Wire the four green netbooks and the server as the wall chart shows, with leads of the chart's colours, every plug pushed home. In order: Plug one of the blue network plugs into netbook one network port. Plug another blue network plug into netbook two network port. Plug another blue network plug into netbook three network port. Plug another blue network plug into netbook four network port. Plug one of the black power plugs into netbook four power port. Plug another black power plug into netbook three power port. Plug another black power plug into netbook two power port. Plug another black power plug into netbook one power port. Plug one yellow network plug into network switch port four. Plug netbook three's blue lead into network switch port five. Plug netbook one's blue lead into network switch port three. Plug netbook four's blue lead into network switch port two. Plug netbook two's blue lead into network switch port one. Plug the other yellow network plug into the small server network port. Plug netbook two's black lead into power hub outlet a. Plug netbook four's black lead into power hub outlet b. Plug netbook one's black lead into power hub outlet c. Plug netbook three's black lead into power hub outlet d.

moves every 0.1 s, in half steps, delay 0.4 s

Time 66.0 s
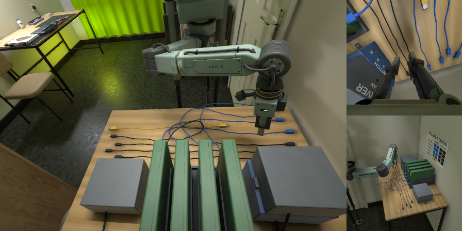C548 R567620333514599493543500590021e479577383

R546506499497482499500
R527504499499488498500
R517504501500492500500
hold
hold
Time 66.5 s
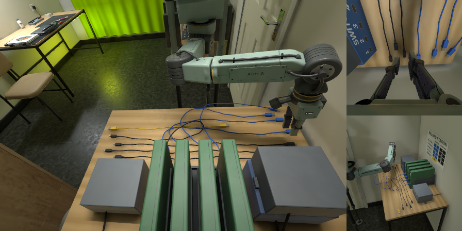C548 R591623334515599498511500599021e500580373

hold
hold
R502516499
R502534499
R503556497
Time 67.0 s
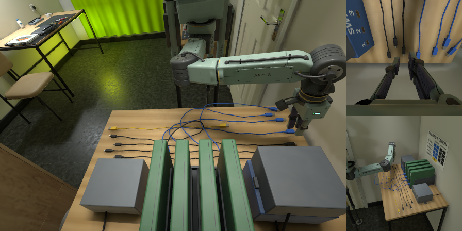C548 R594624334515599499506500600021e504581371

R503566497e493528498
R502566499
R500558500
R500542500
R500530500
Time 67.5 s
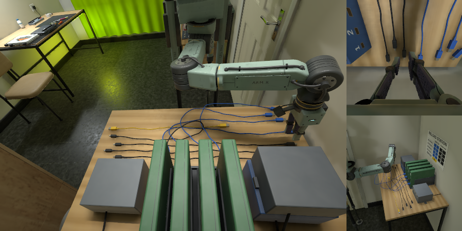C548 R594632333515599499506500600021e503585371

R500518500
R500510500
R500504500
R500502500502500499500
hold
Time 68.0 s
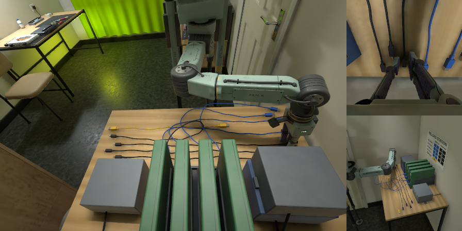C548 R595644333516599499506500600021e502591370

hold
R500500500
hold
R500500500500500500479
hold
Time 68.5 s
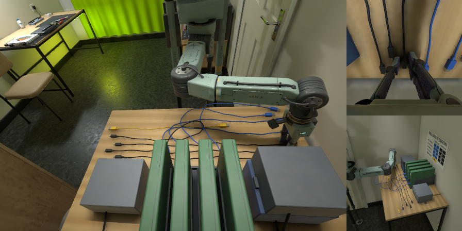C548 R595645333516599500506499600021e502592370

hold
hold
hold
hold
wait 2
R500498500
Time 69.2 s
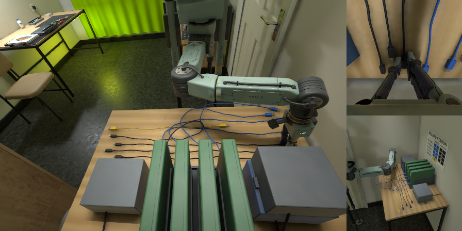C548 R594645333516599500506499600012e502592370

R500484500
R498464501500502500500e499476503
R494430500500508500500e497458505
R489404499500516500500e496448508
R484414501500530500500e487448513
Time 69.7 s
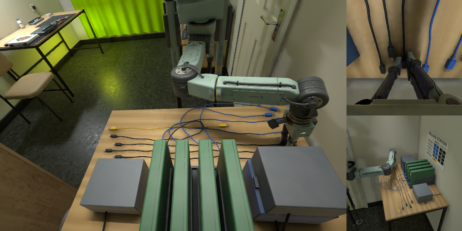C548 R594645333516599500506499600012e502592370

R477438501500544500500
R475462502500552500500
R475470502500554500500
R475476502500554500500
R475476502500554500500e484468514
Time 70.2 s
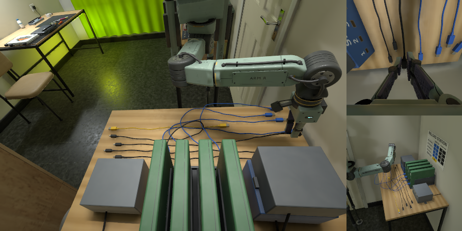C548 R592626334516599497522500598012e501582372

R467476503501554502500e480466517
R456476502503552501500e473472520
R427482503502550499500e447478531
R398488503500548500500e424482543
R380494502500540500500e412492551
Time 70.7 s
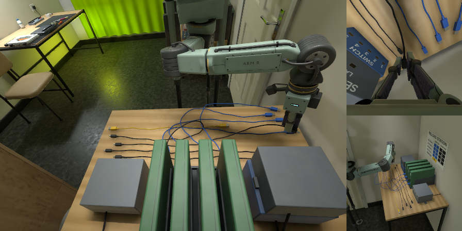C548 R585618334512599489566500575012e496575375

R374500502500532500500e411502555
R372504501503530501500e415504560
R370504502503530501500e421504565
R370502504501530502500e426506567
R370502504501528502500e431506570
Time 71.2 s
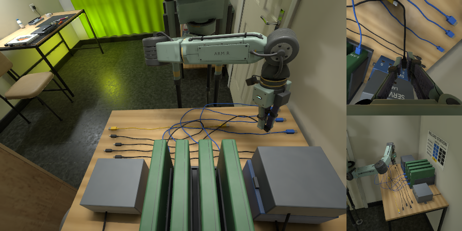C548 R561615335507599485591500542012e480569385

R368502502501530502500e438504572
R370502502501530502500e444506572
R373504494500530500500e455510562
R387506483500526500500e469508546
R416510469501518502500
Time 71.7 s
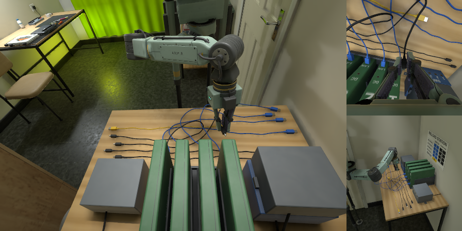C548 R528616336503599484599500517012e460571402

R455512460501510502500
R485512463
R497508472
R501504483
R501502489
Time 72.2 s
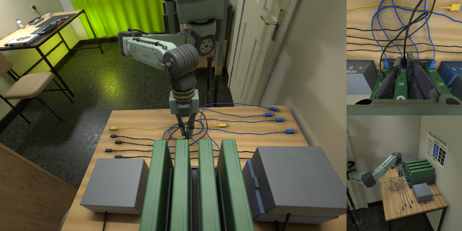C548 R500617332500599484600499495012e450573416

R501502496
hold
hold
R499500498
R500500494
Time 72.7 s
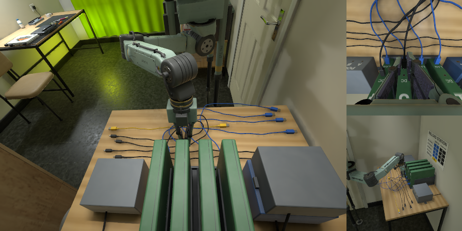C548 R499619326499599484600500494012e452575411

R499500490
R500500487
R500500487
R499500490
R499500490
R498500488
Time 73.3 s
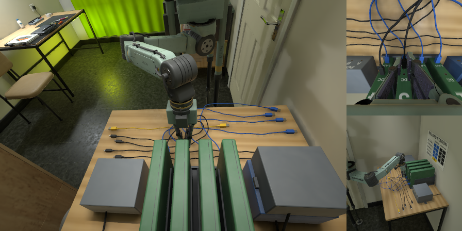C548 R498619325499599484600500494012e452575411

R501500489
R501500489
R499500490
R499500490
R499500490
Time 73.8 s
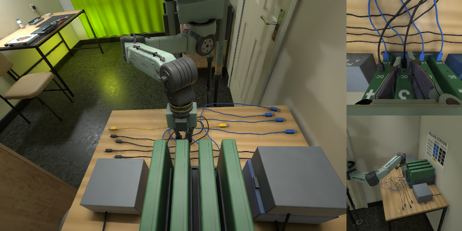C548 R498619322499599484600500494012e453575408

R499500490e505492496
R498500488
R499500485
R499502484
R499500485
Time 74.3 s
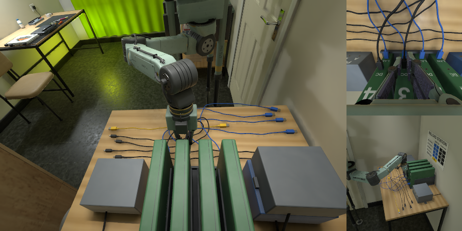C548 R498619320499599485600500494012e455576406

hold
hold
R499502496
R499502504
R500502506
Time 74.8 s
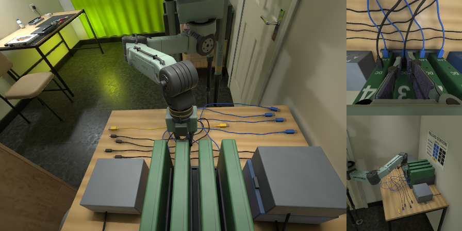C548 R498619319499599486600500494012e456575405

hold
hold
R500500500
R499500496
R499500492
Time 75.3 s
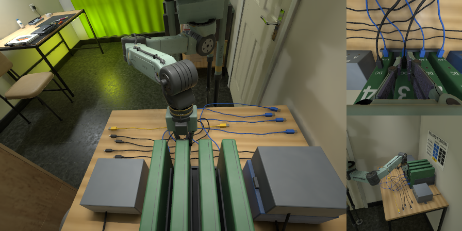C548 R498619319499599483600500494012e455575407

R499500490
R499500490
hold
hold
R500502494
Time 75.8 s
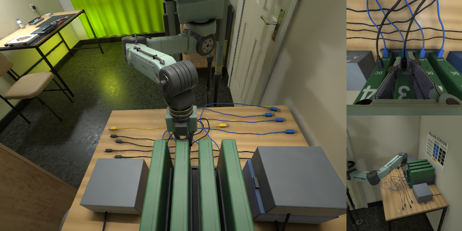C548 R498619319499599485600500494012e455575406

R499502498
hold
R499500498
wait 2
R499500498498500501510
R499500498498500501509
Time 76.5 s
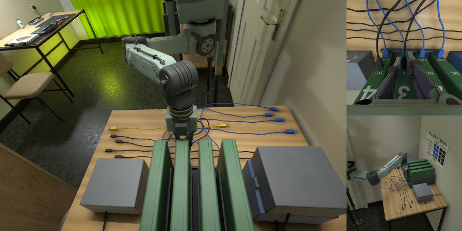C548 R498619319499599485600500494012e455575406

hold
hold
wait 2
R501492502
R502478506
R518464521500492500500e501476510
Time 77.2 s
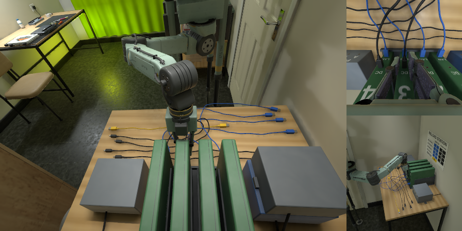C548 R498619319499599484600500494021e455575406

R545458546500478500500
R573464553500464500500
R594482548502454499500
R605502530502448499500e521504470
R608512512502446499500e531508456
R604516501502448499500e539514447
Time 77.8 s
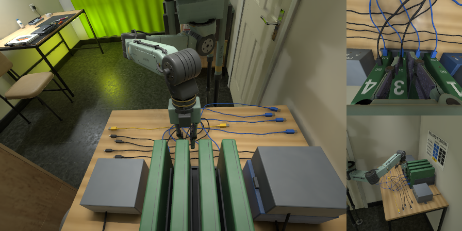C548 R502613323500599483600500501021e455572408

R608520495502446499500e546516442
R606520494500446500500e550516443
R604518494499446498500e555518443
R606520496499446498500e561518443
R604520494500448500500e566518446
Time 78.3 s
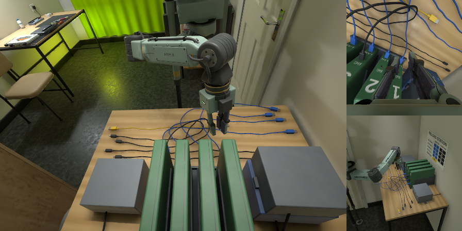C548 R528612330507599486589500545021e461573400

R606520496500446500500e571518448
R604518494499446498500e574518452
R597518494499450498500e573516459
R591518495497454499500e572516463
R575518496498462501500e561514473
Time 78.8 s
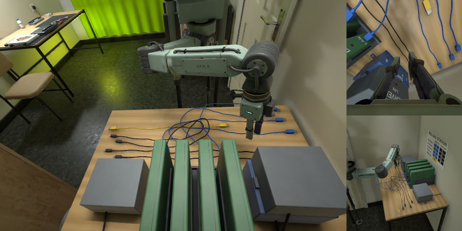C548 R556618328513599491558500582021e476577385

R551514495499474498500e544510481
R530508496499484498500
R518504498499490498500
R513504500498494501500
hold
